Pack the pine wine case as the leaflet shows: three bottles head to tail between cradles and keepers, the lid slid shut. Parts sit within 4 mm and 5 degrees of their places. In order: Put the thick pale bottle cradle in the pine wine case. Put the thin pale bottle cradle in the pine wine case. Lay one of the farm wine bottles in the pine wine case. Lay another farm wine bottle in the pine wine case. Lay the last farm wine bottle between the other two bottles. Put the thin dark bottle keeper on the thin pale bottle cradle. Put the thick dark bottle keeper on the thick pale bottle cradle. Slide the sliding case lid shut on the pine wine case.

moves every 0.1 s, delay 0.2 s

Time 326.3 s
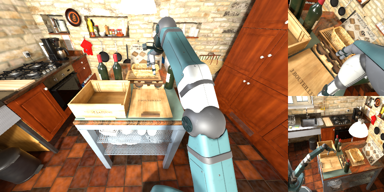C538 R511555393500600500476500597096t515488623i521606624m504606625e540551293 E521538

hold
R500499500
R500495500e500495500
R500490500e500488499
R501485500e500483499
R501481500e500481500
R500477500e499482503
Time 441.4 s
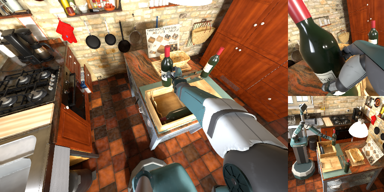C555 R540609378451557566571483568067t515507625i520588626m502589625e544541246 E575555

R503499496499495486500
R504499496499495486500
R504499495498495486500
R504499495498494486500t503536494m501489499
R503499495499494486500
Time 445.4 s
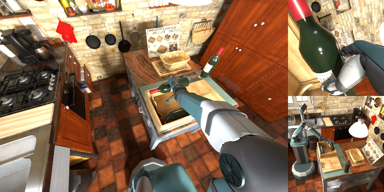C555 R553632369531582548467462586067t516506624i522588626m504588625e545544250 E575555

R501509496507502503500
R501514496505501502500
R501517497
R500520498
R500519499
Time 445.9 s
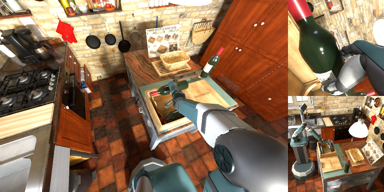C555 R553641368530578555471453583067t516506624i522587626m504588625e546548255 E575555

R500519499
R500518498
R499517499
R499515499
R499513499
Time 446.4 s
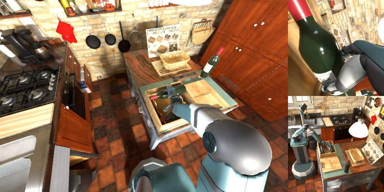C555 R553653369530578555471453583067t516506624i522587626m504588625e546554262 E575555

R500510499
R500507499
R500505498
R500501498
hold
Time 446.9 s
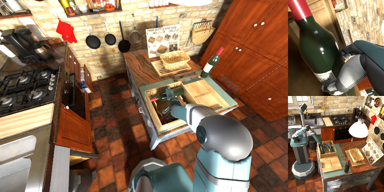C555 R553660369530578555471453583067t516506624i522587626m504588625e546559266 E575555

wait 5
Rt501536494i498480498
R500500498t500526497i498486499m500492499
Rt500508500i500496500m500498500
Rt500498500i501501500m500501500
Rt500496500i501503500m500503500
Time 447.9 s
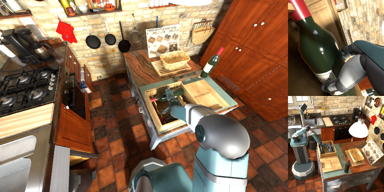C555 R553661369530578555470453583068t515506624i522589626m504589625e546559267 E575555

R501499498t500494500i500505500m500505500
Rt500489499i499511500m500511500
Rt500493500i498510500m500506500
Rt500497500i499503500m500502500
Ri499499499
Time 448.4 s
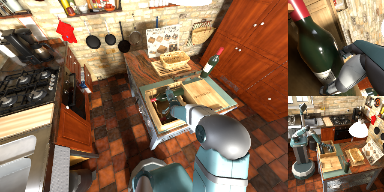C555 R553661369530578555471453583088t515495624i522598626m504599625e547559267 E575555

hold
R500500500t500501500
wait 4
R500500500
R500501501
hold
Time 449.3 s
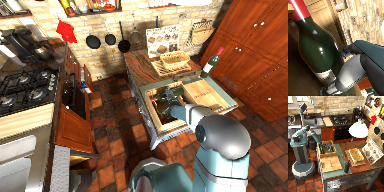C555 R553661369530578555471453583086t515496624i521597625m504597625e547559267 E575555

hold
R500499499
R501495497
R501490496
R502485495
R502481494500500500500
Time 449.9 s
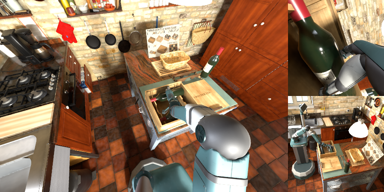C555 R554660368530578555471453583086t515496624i521597625m504597625e547558265 E575555

R502474495
R501466497
R501461497500500500500
R501460497
R501462498
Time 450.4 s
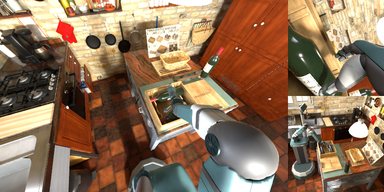C555 R554645366530578555471453583086t515496624i521597625m504597625e546548255 E575555

R501467499
R501475499
R501484499
R500492500
hold
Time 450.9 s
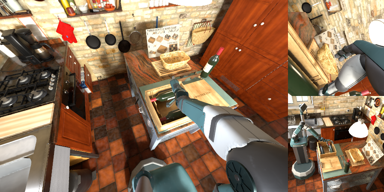C555 R555628365530578555471453583086t515496624i521597625m504597625e546541246 E575555

hold
hold
B501500499
B510500491
B525499476
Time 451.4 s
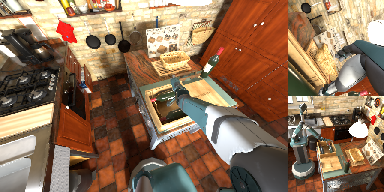C555 R555627365530578555471453583086t515496624i521597625m504597625e546541246 E575555

R505500500 B537499463
R506500500500500501500 B542498460
B538499464
R498499499500500500500 B524499477
B510500493
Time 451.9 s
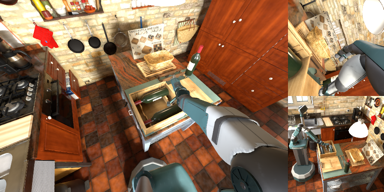C555 R555627365530578555471453583086t515496624i521597625m504597625e545541245 E575555

R496499499 B508500509
B516500522
R502501501 B527501533
B537501545
B546502554
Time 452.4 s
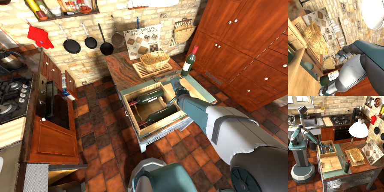C555 R555627365530578555471453583086t515496624i521597625m504597625e546541246 E575555

R499500500500500500500 B552503562
B557503568
B561504571
B563504575
B564505576
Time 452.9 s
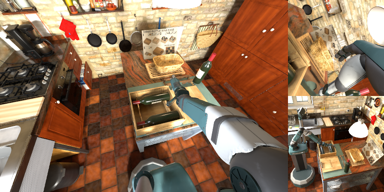C555 R554627365530578555471453583086t515496624i521597625m504597625e545541246 E575555

B563504574
B561504569
B556504565
B549503559
B542502548
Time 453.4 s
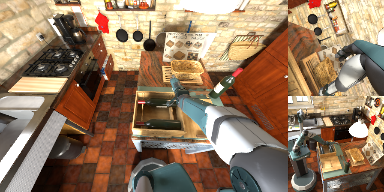C555 R554627365530578555471453583086t515496624i521597625m504597625e545541246 E575555

B534502539
B525501529
R499499500 B515501516
R501499499
hold
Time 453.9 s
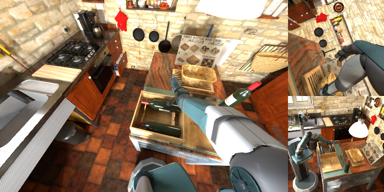C555 R554627365530578555471453583086t515496624i521597625m504597625e545541246 E575555

hold
hold
hold
R500500500
hold
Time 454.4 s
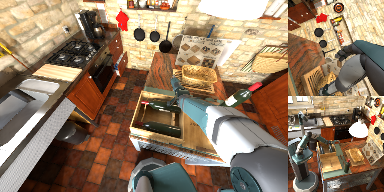C555 R555627365530578555471453583086t515496624i521597625m504597625e545541246 E575555

hold
hold
R506500497500500498500t500495500i500504500m500505500
R514499494500501495500
R525498490500501492500i500504500
R534499487499502488500i500502500
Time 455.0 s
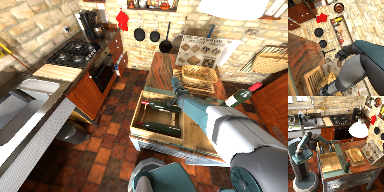C555 R557627365532577555470453583091t515494624i521599625m504599626e546540245 E575555

R541499484499502486500
R546498483498503485500
R547499482498503484500
R548499482497503484500
R549499482497503484500
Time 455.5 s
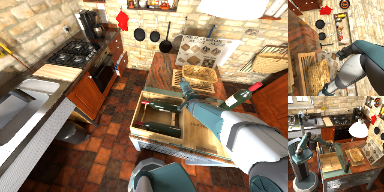C555 R578626357552568552463463585096t515491624i521603625m504602626e551539241 E575555

R549499482496503484500
R549499482496504484500
R549499482496504484500
R549500482495504485500
R549501483494504486500
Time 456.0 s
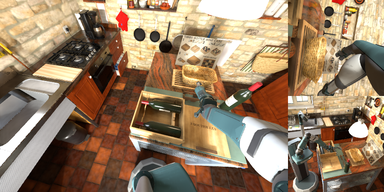C555 R604624348573551545459480589096t515491624i521602625m504602626e558539239 E575555

R548505486495504487500
R546511491496504490500
R543518496497505494500
R540523500498504496500
R535525503499504497500
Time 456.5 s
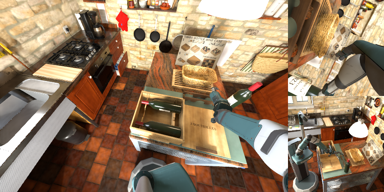C555 R630628341586537535464498593096t515491624i521602625m504602626e567544243 E575555

R529524505500503499500
R521519504500503500500
R513512503
R506505501
R502502500
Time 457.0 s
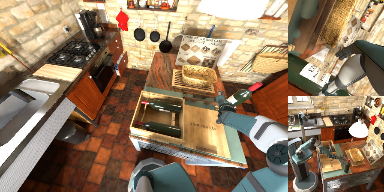C555 R646639343589534528470500595096t515491624i521602625m504602626e576553251 E575555

hold
hold
R507502500500501500500
R514505502500502500500
R520508504500502500500
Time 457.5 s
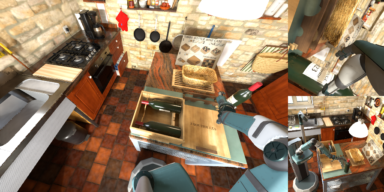C555 R648641343590534528471500596096t515491624i521602625m504602626e577554252 E575555

R524509505500503500500
R525509505500503500500
R524509505
R520508504500502500500
R515505503
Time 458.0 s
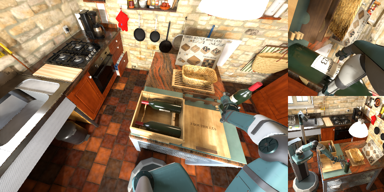C555 R661646346591534523475500597096t515491624i521602625m504602626e583562256 E575555

R508502502501501500500
hold
hold
Rt500505500i500497500m500496500
hold
Rt500505500i500496500m500495500
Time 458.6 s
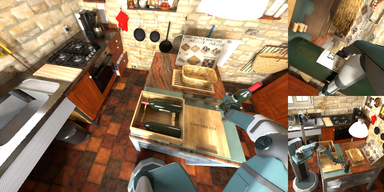C555 R665647347591534522477499597096t515491624i521602625m504602626e586565257 E575555

Rt500504500i500496500m500495500
Rt500505500i500495500m500495500
Rt500505500i500496500m500495500
Rt500505500i500496500m500495500
Rt500505500i500496500m500495500
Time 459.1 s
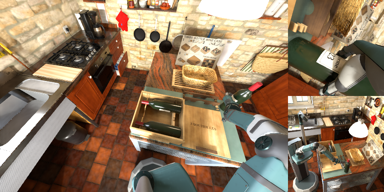C555 R665647347591534522477499597080t515500624i521595626m504594625e585565257 E575555

Rt500505500i500496500m500495500
Rt500505500i500496500m500501500
Rt499500500i500501500m499500500
Rt500512500i500493500m500496499
Rt501524498i500484500m500490499
Rt502534495i499477499m500487499
